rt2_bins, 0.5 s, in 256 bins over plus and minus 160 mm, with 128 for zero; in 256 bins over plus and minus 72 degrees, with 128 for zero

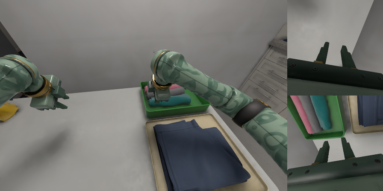R 552 -103 190, 41 0 -91, -91 1 -41, 33. L 556 284 192, 43 1 -90, 90 0 43, 33. Base. Head -6 42. Camera 195 -9 526, 74 -8 -67, -10 -99 0

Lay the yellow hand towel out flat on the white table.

0 128 128 128 128 128 128 178 128 128 128 128 128 128 179 127 230 132 128 128
